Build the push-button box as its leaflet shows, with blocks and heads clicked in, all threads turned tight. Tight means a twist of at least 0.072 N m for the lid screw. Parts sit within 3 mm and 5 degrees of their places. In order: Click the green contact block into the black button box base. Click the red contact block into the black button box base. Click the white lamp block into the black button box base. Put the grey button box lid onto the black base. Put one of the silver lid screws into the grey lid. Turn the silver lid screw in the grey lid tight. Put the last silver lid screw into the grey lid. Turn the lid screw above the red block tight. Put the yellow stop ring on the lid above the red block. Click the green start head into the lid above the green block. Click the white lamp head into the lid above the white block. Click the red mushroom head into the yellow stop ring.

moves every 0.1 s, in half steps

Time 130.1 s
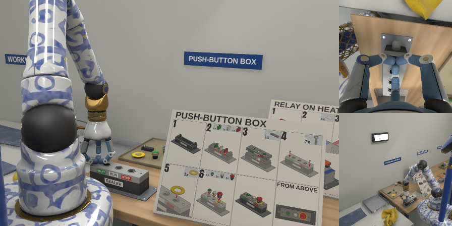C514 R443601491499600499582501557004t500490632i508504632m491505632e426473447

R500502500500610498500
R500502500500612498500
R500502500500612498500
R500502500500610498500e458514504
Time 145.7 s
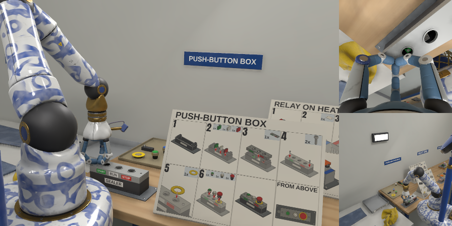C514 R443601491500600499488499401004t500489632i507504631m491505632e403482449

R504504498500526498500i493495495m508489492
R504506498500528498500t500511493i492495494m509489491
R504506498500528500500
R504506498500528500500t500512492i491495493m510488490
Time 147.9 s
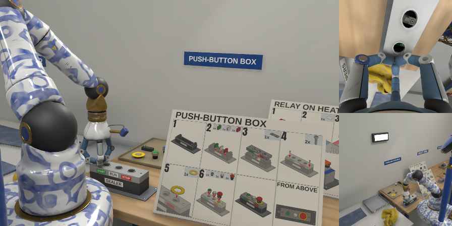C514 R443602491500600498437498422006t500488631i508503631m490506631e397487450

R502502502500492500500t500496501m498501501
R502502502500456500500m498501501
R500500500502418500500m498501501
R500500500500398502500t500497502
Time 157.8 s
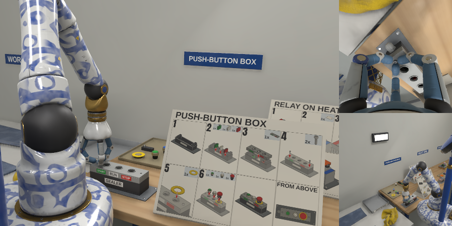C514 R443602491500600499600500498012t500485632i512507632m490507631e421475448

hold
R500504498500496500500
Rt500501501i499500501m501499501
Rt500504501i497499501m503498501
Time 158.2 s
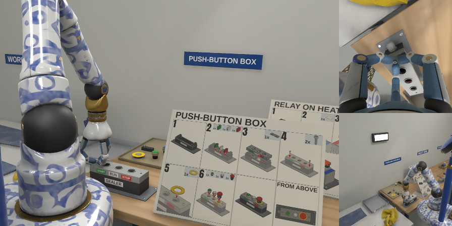C514 R443602492500600500599500510012t500485632i512507632m490507632e422474447

R500504498498502500500m500499501
Rt500504501i496498501m498500501
R500504500t500504501i496498501
Rt500499501i496498501
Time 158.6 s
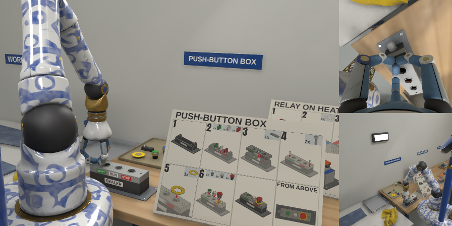C514 R442602491499600499599501510005t500490632i508505632m490506632e422474447

Rt500500499i500499499m501499499
Rt500502498i497498497m506497497
hold
Rm504498498
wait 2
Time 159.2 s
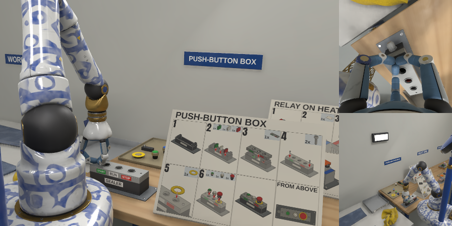C514 R443602491500600499599501510004t500490632i508504632m490506632e422474448

R500504498500514500500
R500504498500526500500
R500504500498530500500
R500504500498532500500
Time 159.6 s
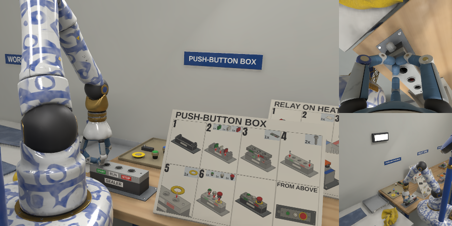C514 R443602491499600499600501497004t500490632i508504632m491506632e421475448

R500504498500532500500
R500504498500532500500m503497498
R502504498500532498500
R500504498500530498500i496500498m503496498
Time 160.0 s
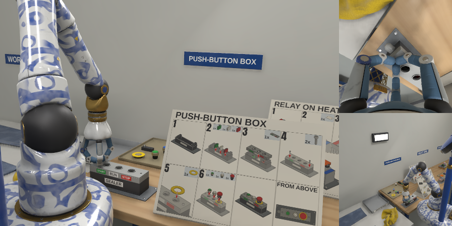C514 R443602491500600499597500476004t500490632i508503631m491507632e419475448

R500504498500530500500
R500504498498532500500
R500504498498532500500
R500504500500532500500
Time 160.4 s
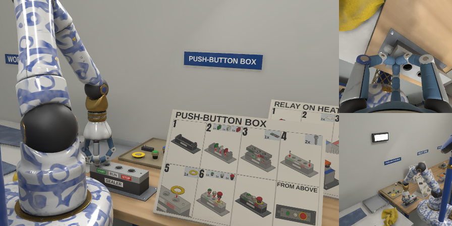C514 R443602491500600499590500457004t500490632i509504631m491507631e417476448

R502504500500532500500
R502504498500530498500
R500504498500530498500
R500504498500532500500
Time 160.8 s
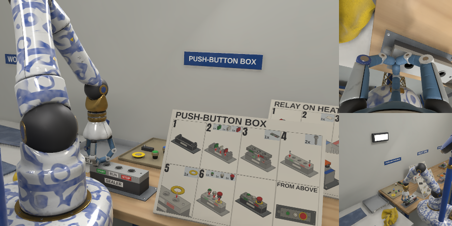C514 R443602491500600499579500439004t500490631i509504631m492507631e415477448

R500504498500532500500
R500504498498532500500i495501498m502495498
R500504498498532500500
R500504498500532500500
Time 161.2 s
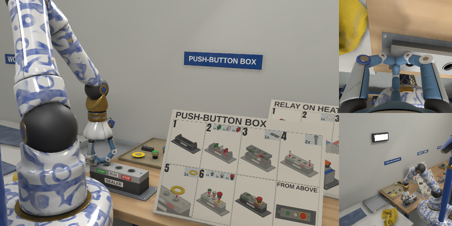C514 R443602491500600499565499424004t500490632i508505631m491506631e413477448

R500504498500530498500
R500504500500530498500
R500504500500532500500
R502504498500532500500
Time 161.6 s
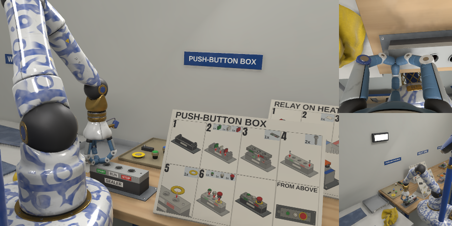C514 R443602491500600499548499412004t500490632i508505631m491505631e411478448

R502504498498532500500
R500504498498532500500e478512507
R500506500500532500500
R500506500500530498500i497498499m502497499
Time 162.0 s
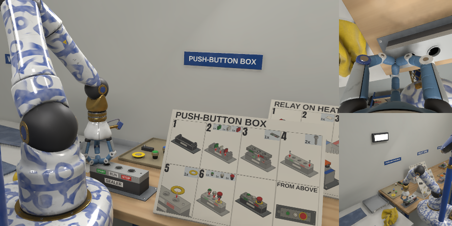C514 R443602491500600499528499404004t500489632i507505631m491505631e408480449

R500504500500520498500
hold
hold
R500506500500514500500
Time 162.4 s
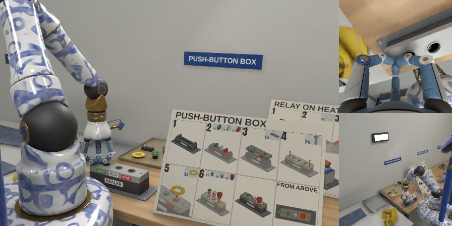C514 R443602491500600499520499402004t500489632i508505631m491505631e406480449

R500506500500524500500
R500506498500528500500
R500506498500530500500
R500506498498530500500
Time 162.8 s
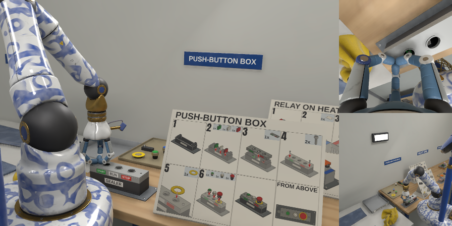C514 R443602491500600499503499400004t500489632i508504631m491505631e405481449

R500506498498530500500
R500506500500530500500
R500506498500532498500
R500506498500532498500
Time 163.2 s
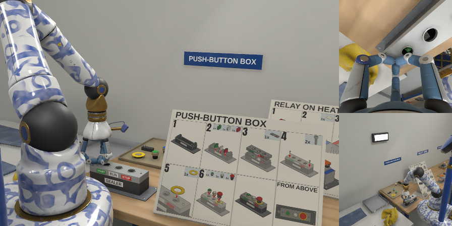C514 R443602491500600499483499401004t500489632i508504631m491506631e402483449

R500506500500530500500
R500506500500530500500
R500506498498530500500t500504498i498499499m501496499
R500506498498530500500
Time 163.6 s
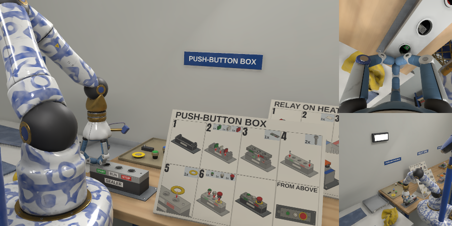C514 R443602491500600499463499407004t500489632i508504631m492506631e400484450

R500506498500530500500
R500506498500530498500
R500506498500530498500
R500506498500530500500
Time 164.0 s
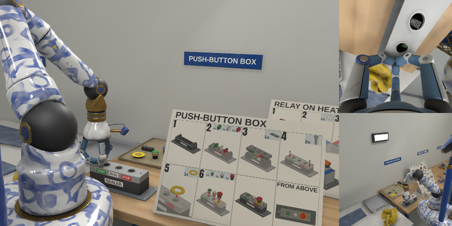C514 R443602491501600499446499416004t500489632i508503631m491506631e398486450

R500504498500528500500
R500504498498520500500
hold
hold
